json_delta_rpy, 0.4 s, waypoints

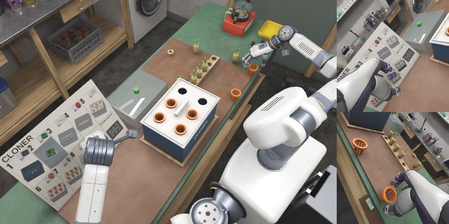R 401 -571 70, 0 0 -100, 77 64 0, 59, tips 15 10 125, 24 83 125, 6 84 125, -10 40 66, -22 39 59. L 469 289 218, -2 1 -100, -97 24 3, 28, tips 15 -25 125, 23 -69 125, 7 -68 125, -10 -40 66, -21 -39 59. Base. Camera 37 406 1022, 41 -40 -82, -71 -71 -1

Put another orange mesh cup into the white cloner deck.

{"right": {"position": {"x": -0.3, "y": 0.3, "z": -3.3}, "grip": 0.55, "thumb": {"thumb_x": 0.0, "thumb_y": 4.0, "thumb_z": 0.0}, "index": {"index_x": 0.0, "index_y": -5.0, "index_z": 0.0}, "middle": {"middle_x": 0.0, "middle_y": -5.0, "middle_z": 0.0}, "ring": {"ring_x": 0.0, "ring_y": -0.2, "ring_z": -0.3}, "little": {"little_x": 0.2, "little_y": 0.0, "little_z": -0.3}}, "left": {"position": {"x": -0.2, "y": 0.3, "z": -0.1}, "grip": 0.29, "thumb": {"thumb_x": -0.1, "thumb_y": -0.1, "thumb_z": 0.0}, "index": {"index_x": 0.0, "index_y": 0.2, "index_z": 0.0}, "middle": {"middle_x": -0.1, "middle_y": -0.7, "middle_z": 0.0}, "ring": {"ring_x": 0.0, "ring_y": -0.1, "ring_z": -0.4}, "little": {"little_x": 0.4, "little_y": 0.0, "little_z": 0.1}}}
